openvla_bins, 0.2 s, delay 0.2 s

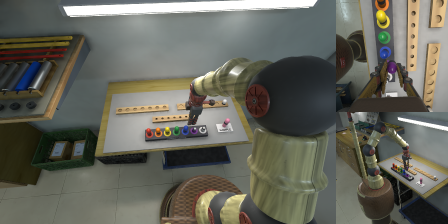R 135 46 842, 0 54 84, -9 -84 54, 25. Camera 861, 0 -55 -83

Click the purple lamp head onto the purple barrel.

130 133 133 128 128 128 0
